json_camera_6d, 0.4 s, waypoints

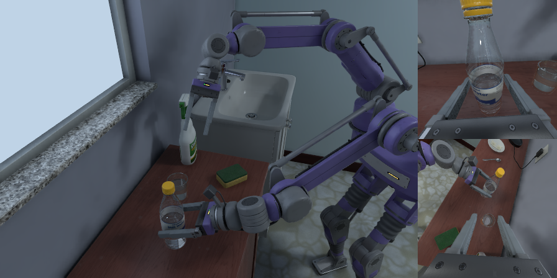R -37 -29 877, -23 97 4, -97 -23 -9, 48. L -109 224 827, -91 17 38, 23 -55 80, 77. Camera 728, -2 -83 -56
{"right": {"position": [-0.037, -0.029, 0.877], "rotation": [0.078, 0.056, -0.995, -0.969, -0.229, -0.089], "gripper": 0.048}, "left": {"position": [-0.109, 0.224, 0.827], "rotation": [-0.347, -0.818, -0.460, 0.228, -0.549, 0.804], "gripper": 0.077}}

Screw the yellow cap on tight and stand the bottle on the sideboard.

{"right": {"position": [-0.037, -0.029, 0.877], "rotation": [0.078, 0.056, -0.995, -0.969, -0.229, -0.089], "gripper": 0.048}, "left": {"position": [-0.047, 0.208, 0.797], "rotation": [-0.354, -0.816, -0.456, 0.228, -0.549, 0.804], "gripper": 0.077}}
